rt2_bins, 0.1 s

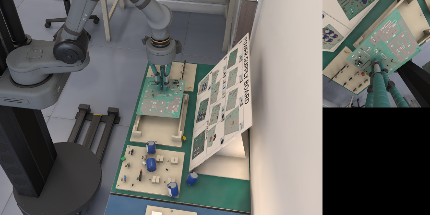R 515 90 862, 4 -1 -100, -1 -100 1, 12. Base. Camera 655 -861 1775, -10 67 -73, 99 15 0

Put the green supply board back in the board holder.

0 129 120 128 128 128 127 239 128 128 128
